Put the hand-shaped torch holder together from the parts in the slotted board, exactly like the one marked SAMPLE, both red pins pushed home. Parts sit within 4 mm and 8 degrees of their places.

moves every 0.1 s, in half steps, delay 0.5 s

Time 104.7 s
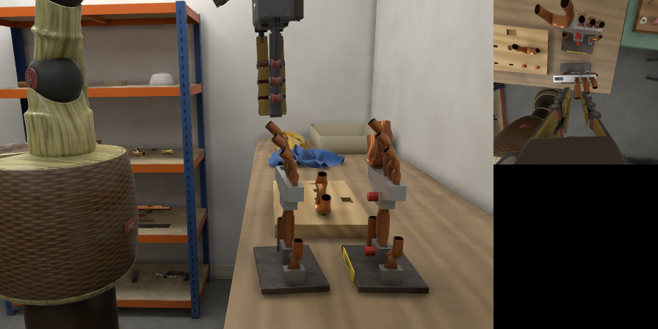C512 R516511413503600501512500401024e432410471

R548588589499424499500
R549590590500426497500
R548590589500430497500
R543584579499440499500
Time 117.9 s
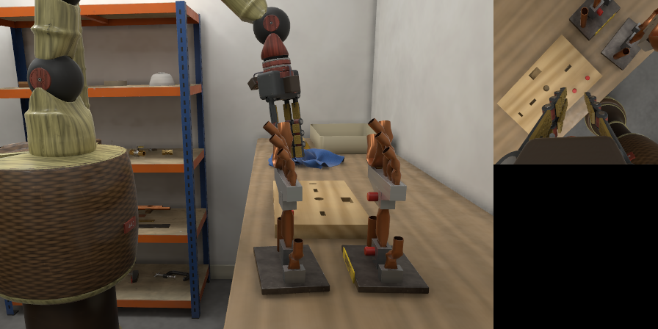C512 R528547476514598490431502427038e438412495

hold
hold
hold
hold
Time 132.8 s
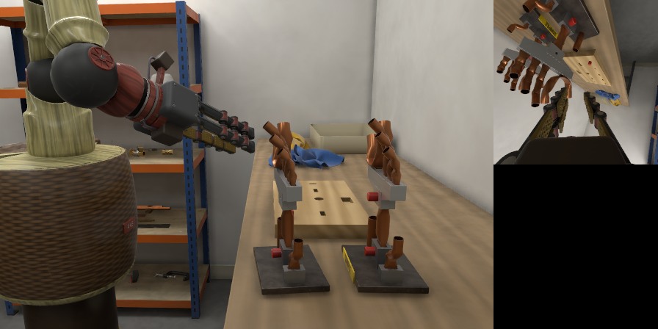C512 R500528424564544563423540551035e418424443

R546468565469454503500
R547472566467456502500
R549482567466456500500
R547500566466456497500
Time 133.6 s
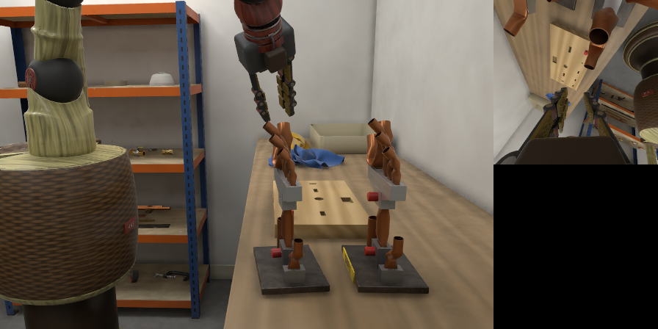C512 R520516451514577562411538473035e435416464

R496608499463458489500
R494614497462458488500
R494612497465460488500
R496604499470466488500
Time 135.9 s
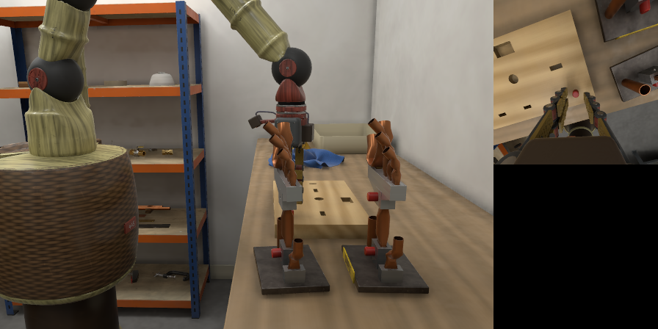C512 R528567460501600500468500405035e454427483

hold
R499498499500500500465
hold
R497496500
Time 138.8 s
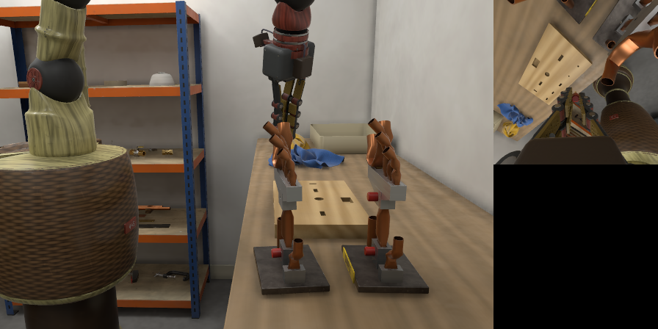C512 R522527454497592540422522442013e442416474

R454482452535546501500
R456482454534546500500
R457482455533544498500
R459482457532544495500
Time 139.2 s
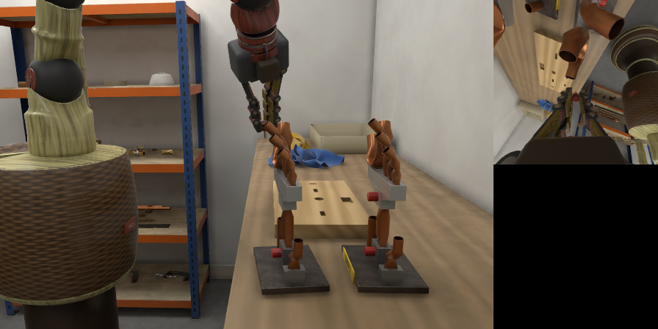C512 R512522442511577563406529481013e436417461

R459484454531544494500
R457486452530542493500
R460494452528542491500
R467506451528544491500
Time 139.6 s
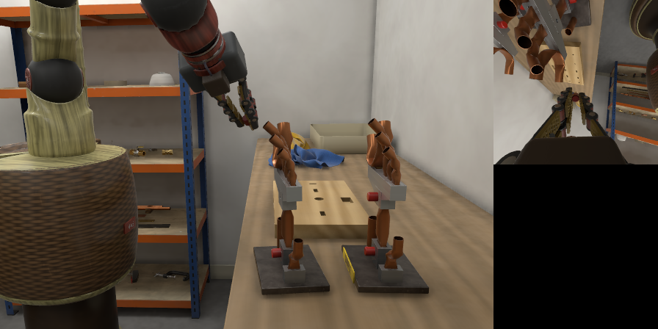C512 R502518431534559573406529521013e427419451

R480528458527544490500
R494548469525542488500
R511558483524542487500
R523562494521544487500
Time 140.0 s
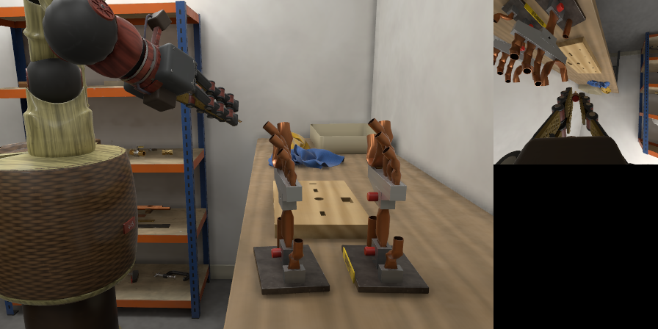C512 R494516421560540569420524555013e417420445

R527568501520544486500
R530570504518544487500
R533576504517544486500
R533578504515542487500
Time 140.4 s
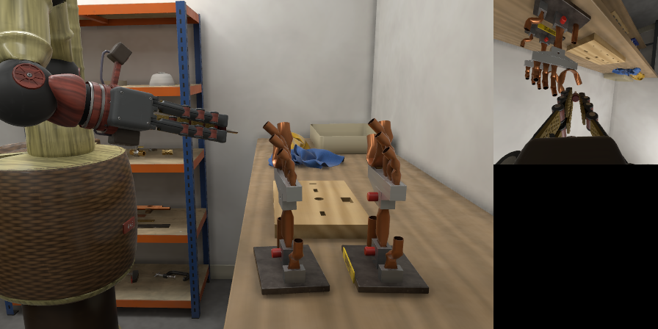C512 R491523412582522553443515581013e411425437

R525570503511532489500
R518550504507522493500
R510524504
R503504506500504500500
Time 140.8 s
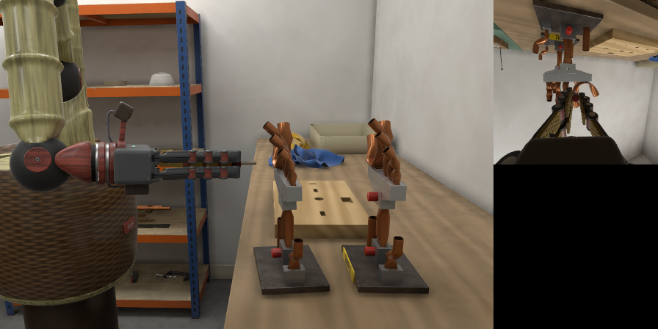C512 R497538411596507527473506596013e413436432

hold
hold
hold
R500498503
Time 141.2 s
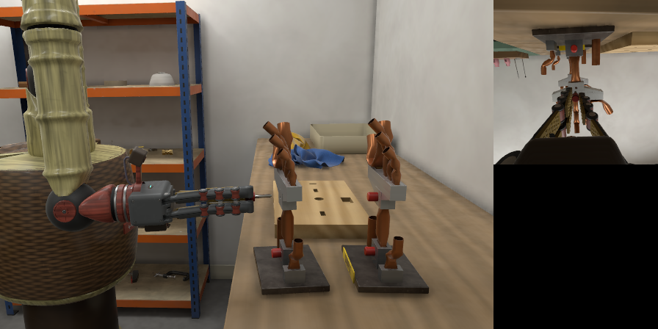C512 R502552410600498506494500600013e421451428

R500498506
R501496507
hold
hold
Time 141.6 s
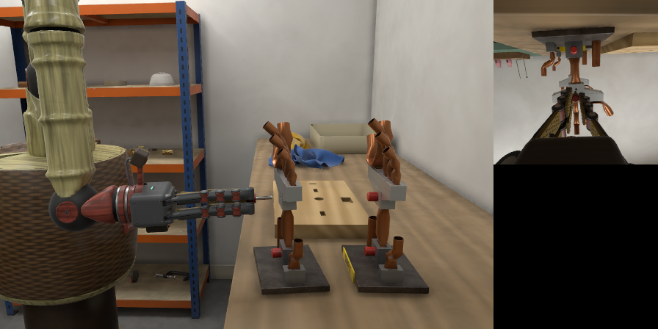C512 R502552411600498505495500600013e422451428

hold
hold
hold
hold
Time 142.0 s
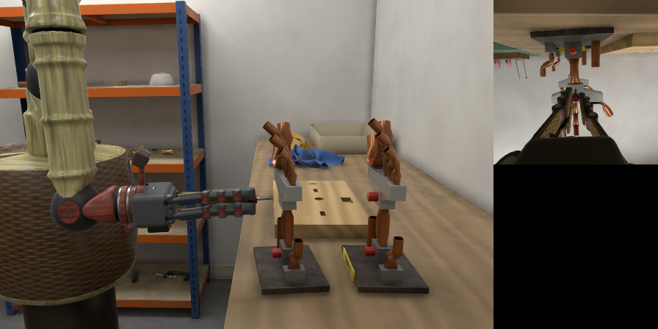C512 R503552411600498505495500600013e423452428

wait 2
R500496503
R506496503
R509498503
R509498503
R506496503499500501500
R503496503
R503496503
R506496503
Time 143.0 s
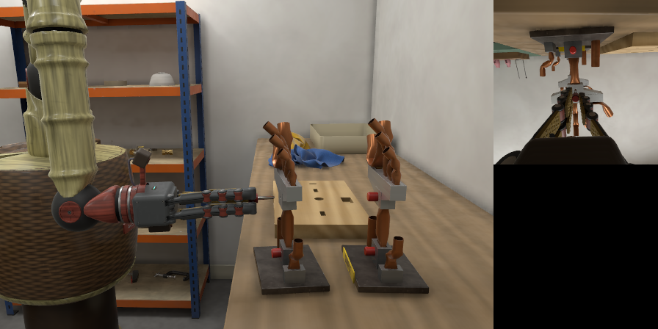C512 R503552411600498505495500600013e423452428

R507496501
R509496503
R507496504
R509496503
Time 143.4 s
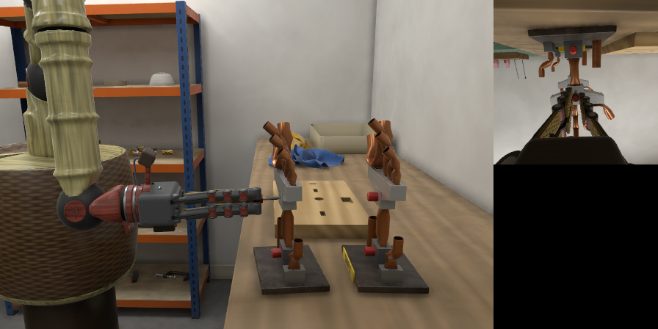C512 R505552411600499506494500600013e424451429

R509496503
R509496503
R509496503
R509496503
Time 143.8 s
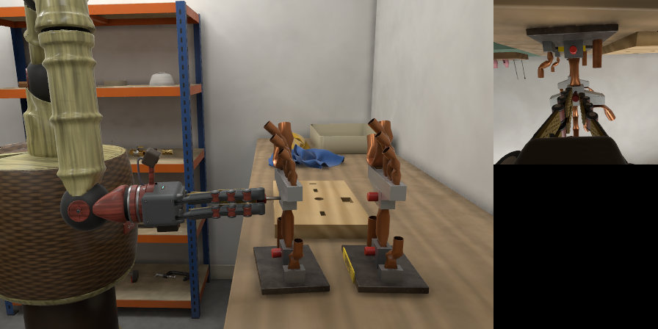C512 R507552411600499506494500600013e426451429

R509496503
R509496503500500503500
R509496503
R507494504499500504500
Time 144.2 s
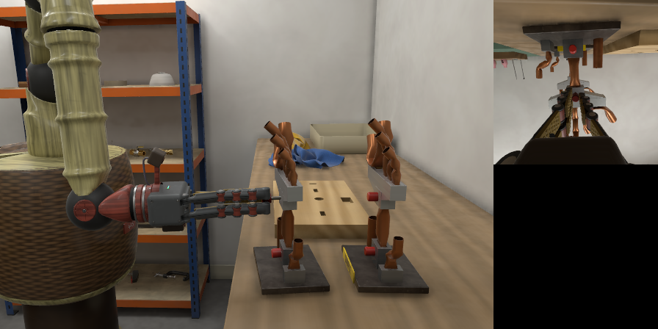C512 R509552412600499506494500600013e427452430

R506494503500500506500
R503494503500500506500
R503496503499500504500
R503496503
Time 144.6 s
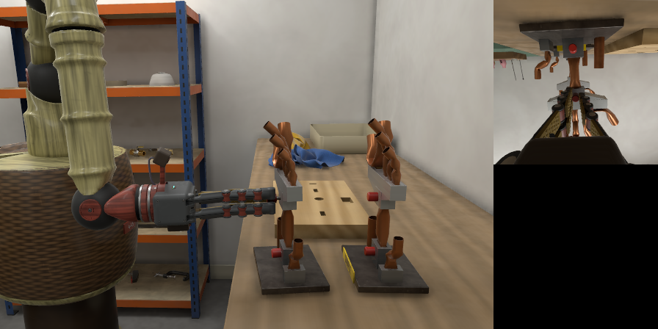C512 R511552412600500506494500600013e428451430

R504496501500500503500
R504496501
R504496504
R504498504
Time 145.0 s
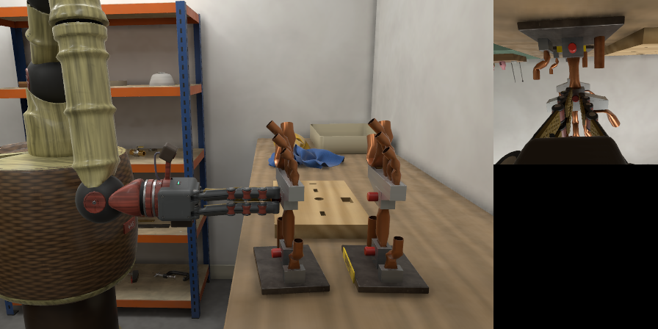C512 R513552412600503506494500600013e429449432

R504498504
hold
hold
R500496503
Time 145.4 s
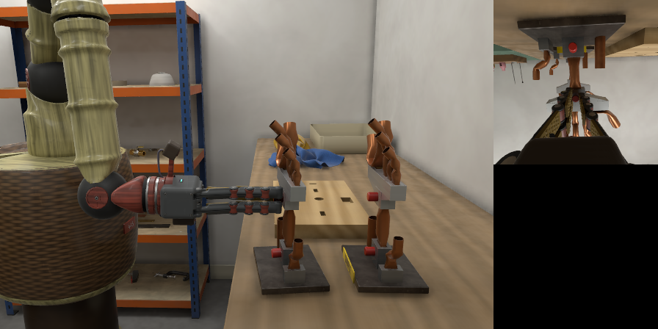C512 R514552412600505506494500600013e429448433

hold
hold
hold
hold
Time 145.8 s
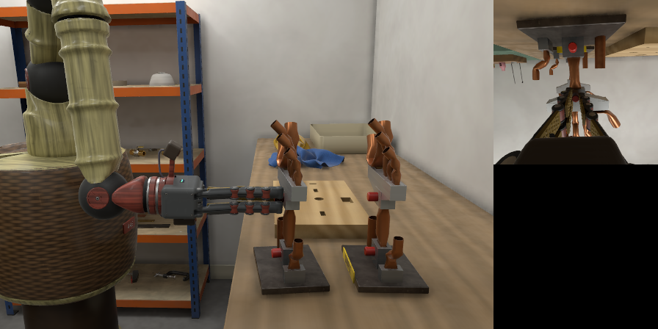C512 R514552412600505505495500600013e429448433

hold
R499496504
R497494503
R497494503
R494494503
hold
R497496503
hold
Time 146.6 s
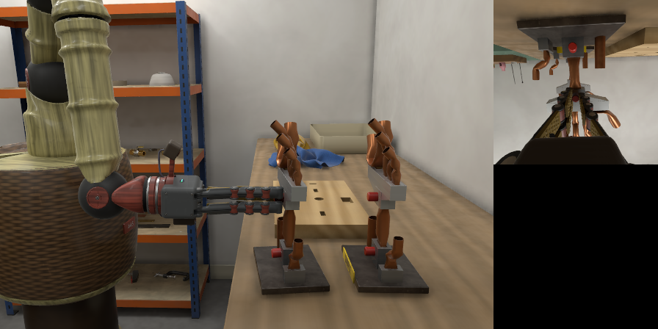C512 R514552412600505505495500600013e429448433

hold
hold
hold
R496494501
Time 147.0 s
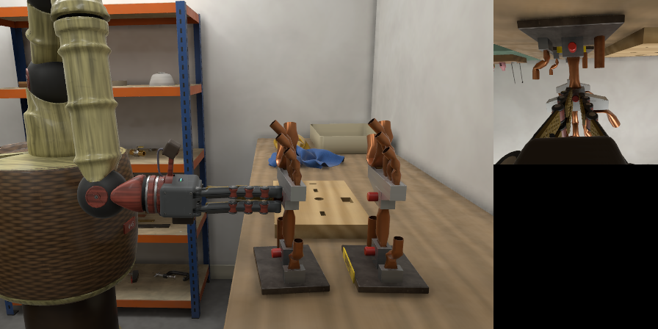C512 R513552412600506506494500600013e429447433

hold
hold
hold
R497494503500500500510
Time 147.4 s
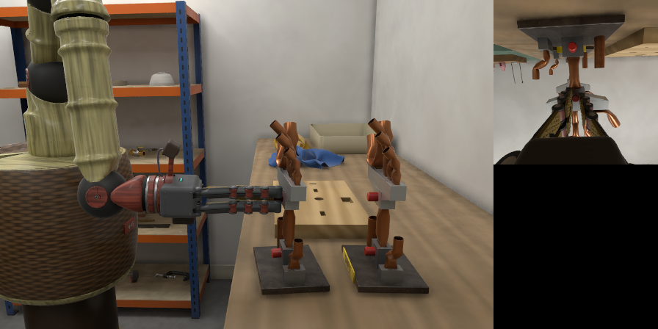C512 R514552412600505506494500600013e429448433

R497494503500500500507
hold
hold
hold
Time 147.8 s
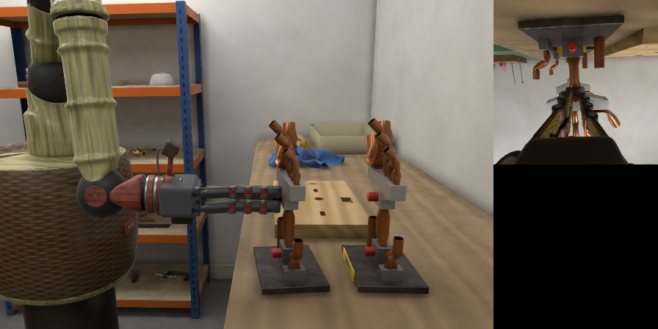C512 R513552412600506506494500600013e429447433

R499498501
hold
hold
hold
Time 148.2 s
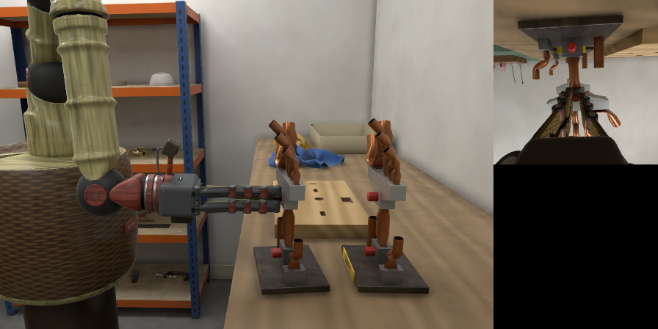C512 R513551412600506506494500600015e428447433

R480496503499500499539
R460492500
R442482499
R434468499
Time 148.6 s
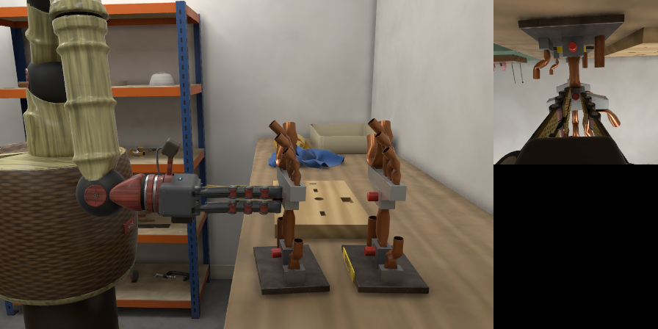C512 R513551412600506506494500600020e428447433

R439444499
R453420499
R473414502
R489424503
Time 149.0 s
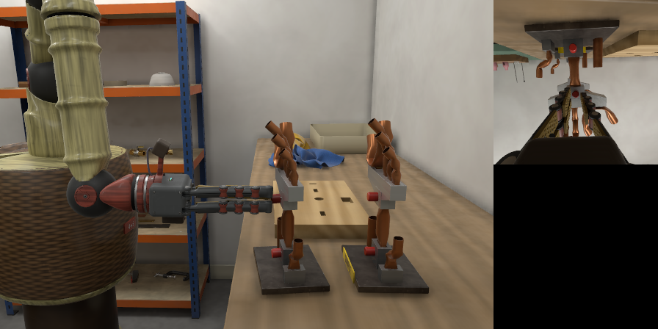C512 R508551411600506505495500600020e426447432

R499444501
R500462500
R499480501
hold
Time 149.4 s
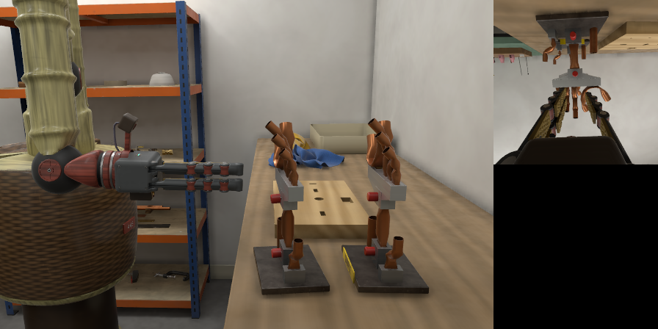C512 R496538411600506505495501600046e416437435

hold
hold
R499496504500500500500
hold
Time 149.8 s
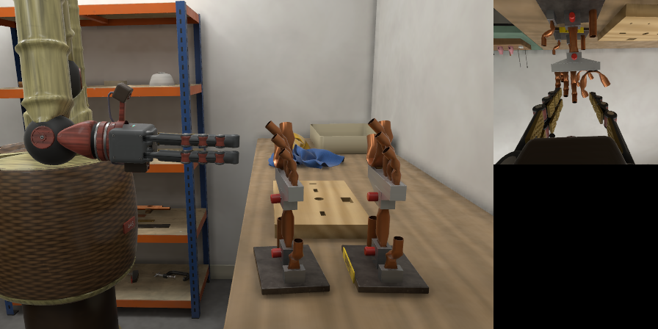C512 R496528411600506505495500600059e412427441

hold
R499496501
hold
hold
hold
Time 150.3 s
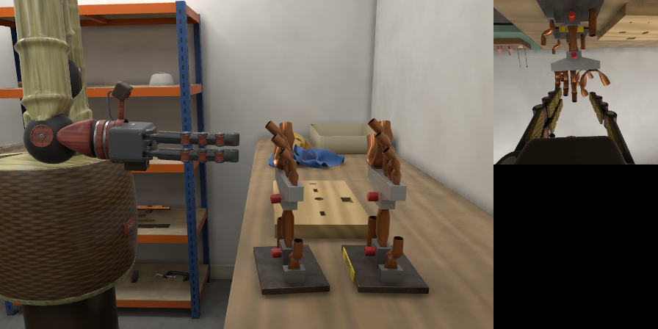C512 R496528411600506506494500600059e411427442

hold
hold
hold
hold
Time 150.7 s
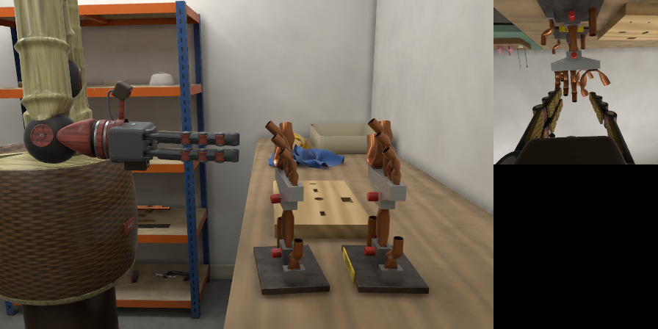C512 R496528411600506506494500600059e411427442

hold
hold
hold
hold
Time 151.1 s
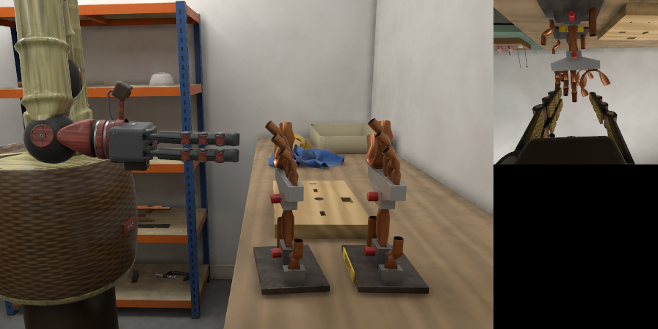C512 R496528411600506506494500600059e411427442

done
